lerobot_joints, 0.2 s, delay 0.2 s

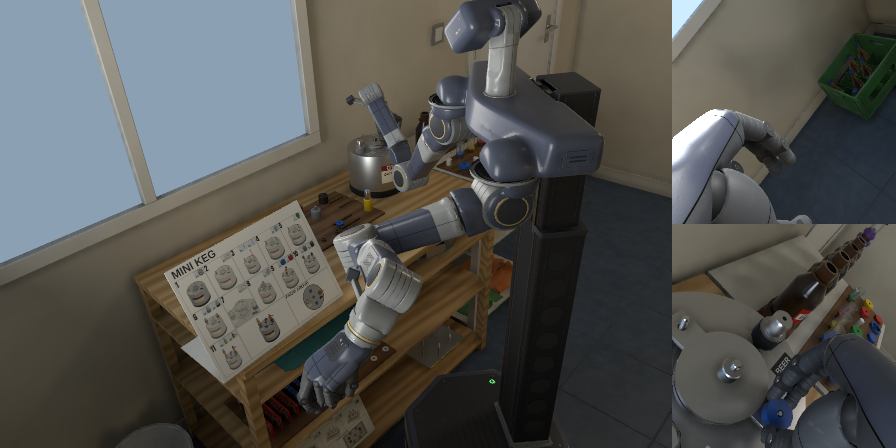R joints 63 44 3 84 -34 -104 45, 210 -691 203, 0 -1 -100, -57 -82 1, 19, tips 15 30 125, 24 62 126, 6 64 125, -10 42 56, -22 42 51. L joints 3 73 69 97 -38 -99 -65, 445 501 258, 0 0 -100, -95 -33 0, 45, tips 15 -17 124, 24 -76 126, 7 -77 125, -10 -40 66, -21 -39 60. Torso joints 602. Base. Camera 406 1125 979, 1 -85 -52, -100 4 -8
{"right_j1.pos": 62.8, "right_j2.pos": 43.6, "right_j3.pos": 2.5, "right_j4.pos": 84.4, "right_j5.pos": -34.3, "right_j6.pos": -103.8, "right_j7.pos": 44.6, "right_grip.pos": 19, "right_thumb_x.pos": 15.3, "right_thumb_y.pos": 29.6, "right_thumb_z.pos": 124.6, "right_index_x.pos": 24.0, "right_index_y.pos": 62.2, "right_index_z.pos": 126.1, "right_middle_x.pos": 6.1, "right_middle_y.pos": 64.3, "right_middle_z.pos": 125.1, "right_ring_x.pos": -10.4, "right_ring_y.pos": 41.7, "right_ring_z.pos": 56.3, "right_little_x.pos": -21.9, "right_little_y.pos": 41.6, "right_little_z.pos": 50.8, "left_j1.pos": 2.8, "left_j2.pos": 73.1, "left_j3.pos": 69.0, "left_j4.pos": 96.8, "left_j5.pos": -38.5, "left_j6.pos": -98.6, "left_j7.pos": -64.5, "left_grip.pos": 46, "left_thumb_x.pos": 15.0, "left_thumb_y.pos": -16.8, "left_thumb_z.pos": 124.1, "left_index_x.pos": 23.8, "left_index_y.pos": -76.2, "left_index_z.pos": 125.5, "left_middle_x.pos": 6.6, "left_middle_y.pos": -76.6, "left_middle_z.pos": 125.4, "left_ring_x.pos": -9.9, "left_ring_y.pos": -40.4, "left_ring_z.pos": 66.1, "left_little_x.pos": -21.0, "left_little_y.pos": -39.5, "left_little_z.pos": 59.6, "t1.pos": 601.9, "forward.pos": 0.0, "left.pos": 0.0, "turn_left.pos": 0.0}

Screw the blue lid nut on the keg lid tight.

{"right_j1.pos": 62.9, "right_j2.pos": 43.7, "right_j3.pos": 2.5, "right_j4.pos": 84.4, "right_j5.pos": -34.3, "right_j6.pos": -104.0, "right_j7.pos": 44.2, "right_grip.pos": 23, "right_thumb_x.pos": 15.5, "right_thumb_y.pos": 27.4, "right_thumb_z.pos": 124.7, "right_index_x.pos": 24.2, "right_index_y.pos": 65.0, "right_index_z.pos": 126.1, "right_middle_x.pos": 6.2, "right_middle_y.pos": 67.1, "right_middle_z.pos": 125.3, "right_ring_x.pos": -10.5, "right_ring_y.pos": 42.7, "right_ring_z.pos": 55.9, "right_little_x.pos": -21.5, "right_little_y.pos": 41.7, "right_little_z.pos": 50.5, "left_j1.pos": 2.8, "left_j2.pos": 73.1, "left_j3.pos": 69.0, "left_j4.pos": 96.8, "left_j5.pos": -38.5, "left_j6.pos": -98.7, "left_j7.pos": -64.5, "left_grip.pos": 46, "left_thumb_x.pos": 15.1, "left_thumb_y.pos": -16.8, "left_thumb_z.pos": 124.1, "left_index_x.pos": 23.8, "left_index_y.pos": -75.9, "left_index_z.pos": 125.5, "left_middle_x.pos": 6.5, "left_middle_y.pos": -76.6, "left_middle_z.pos": 125.4, "left_ring_x.pos": -10.0, "left_ring_y.pos": -40.5, "left_ring_z.pos": 65.3, "left_little_x.pos": -20.7, "left_little_y.pos": -39.5, "left_little_z.pos": 59.7, "t1.pos": 601.9, "forward.pos": 0.0, "left.pos": 0.1, "turn_left.pos": 0.0}
